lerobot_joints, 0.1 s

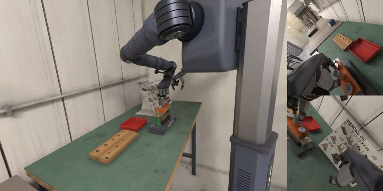R joints 28 72 -47 124 61 -50 8, 431 -251 1014, -1 -4 -100, 76 65 -3, 25, tips 15 19 124, 15 75 125, 7 44 74, -10 41 66, -21 39 60. L joints 79 -2 -107 94 -88 109 24, 353 4 994, 0 0 -100, 25 -97 0, 20, tips 15 -23 124, 15 -71 125, 7 -44 69, -10 -40 61, -21 -39 55. Torso joints 844. Base. Camera -240 598 1206, 78 -59 -21, -62 -78 -8
{"right_j1.pos": 28.2, "right_j2.pos": 71.7, "right_j3.pos": -47.1, "right_j4.pos": 124.1, "right_j5.pos": 61.0, "right_j6.pos": -50.2, "right_j7.pos": 7.7, "right_grip.pos": 26, "right_thumb_x.pos": 15.0, "right_thumb_y.pos": 19.1, "right_thumb_z.pos": 124.2, "right_index_x.pos": 14.7, "right_index_y.pos": 74.9, "right_index_z.pos": 125.0, "right_middle_x.pos": 6.6, "right_middle_y.pos": 43.6, "right_middle_z.pos": 73.9, "right_ring_x.pos": -9.6, "right_ring_y.pos": 40.7, "right_ring_z.pos": 65.9, "right_little_x.pos": -21.3, "right_little_y.pos": 39.5, "right_little_z.pos": 59.5, "left_j1.pos": 78.7, "left_j2.pos": -1.7, "left_j3.pos": -106.7, "left_j4.pos": 93.8, "left_j5.pos": -88.0, "left_j6.pos": 109.1, "left_j7.pos": 24.0, "left_grip.pos": 21, "left_thumb_x.pos": 14.5, "left_thumb_y.pos": -22.6, "left_thumb_z.pos": 124.5, "left_index_x.pos": 15.3, "left_index_y.pos": -70.8, "left_index_z.pos": 125.3, "left_middle_x.pos": 6.6, "left_middle_y.pos": -43.9, "left_middle_z.pos": 69.2, "left_ring_x.pos": -10.1, "left_ring_y.pos": -40.3, "left_ring_z.pos": 61.3, "left_little_x.pos": -21.4, "left_little_y.pos": -39.3, "left_little_z.pos": 55.2, "t1.pos": 843.7, "forward.pos": 0.0, "left.pos": 0.0, "turn_left.pos": 0.0}

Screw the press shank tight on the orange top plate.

{"right_j1.pos": 28.2, "right_j2.pos": 71.7, "right_j3.pos": -47.2, "right_j4.pos": 124.0, "right_j5.pos": 61.0, "right_j6.pos": -50.2, "right_j7.pos": 7.7, "right_grip.pos": 26, "right_thumb_x.pos": 15.1, "right_thumb_y.pos": 19.4, "right_thumb_z.pos": 125.0, "right_index_x.pos": 14.7, "right_index_y.pos": 74.7, "right_index_z.pos": 125.0, "right_middle_x.pos": 6.6, "right_middle_y.pos": 43.7, "right_middle_z.pos": 73.9, "right_ring_x.pos": -9.6, "right_ring_y.pos": 40.1, "right_ring_z.pos": 65.2, "right_little_x.pos": -21.1, "right_little_y.pos": 39.5, "right_little_z.pos": 59.5, "left_j1.pos": 79.4, "left_j2.pos": -1.5, "left_j3.pos": -107.1, "left_j4.pos": 92.6, "left_j5.pos": -84.9, "left_j6.pos": 107.3, "left_j7.pos": 27.6, "left_grip.pos": 21, "left_thumb_x.pos": 14.6, "left_thumb_y.pos": -22.5, "left_thumb_z.pos": 124.5, "left_index_x.pos": 15.3, "left_index_y.pos": -70.6, "left_index_z.pos": 125.2, "left_middle_x.pos": 5.8, "left_middle_y.pos": -43.9, "left_middle_z.pos": 74.0, "left_ring_x.pos": -10.1, "left_ring_y.pos": -40.3, "left_ring_z.pos": 63.3, "left_little_x.pos": -21.4, "left_little_y.pos": -39.3, "left_little_z.pos": 58.2, "t1.pos": 843.9, "forward.pos": 0.0, "left.pos": 0.0, "turn_left.pos": 0.0}
